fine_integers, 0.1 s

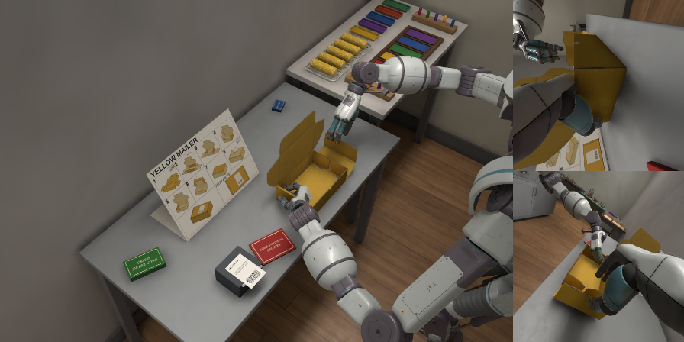R 655 -160 161, 3 19 -98, 17 97 19, 50, tips 22 23 153, 30 94 155, 6 93 155. L 745 133 36, 80 -15 -59, 14 99 -5, 4, tips 17 -48 151, 29 -71 153, 6 -73 154. Base. Camera 242 1212 1528, 33 -57 -75, -87 -50 0
65515,-15993,16097,2641,31071,2963,5031,2151,2268,15305,2957,9373,15472,600,9305,15457,74542,13279,3628,1300,21975,-1408,354,1695,-4826,15074,2924,-7125,15314,573,-7316,15368,0,0,0

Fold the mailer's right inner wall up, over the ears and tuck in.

65375,-19730,15073,2608,30226,6980,5456,2162,2016,15330,2954,9573,15460,603,9562,15457,74594,13229,2564,1424,21834,-1448,4,2415,-7019,14234,2911,-5595,14701,655,-6597,15059,0,7,1
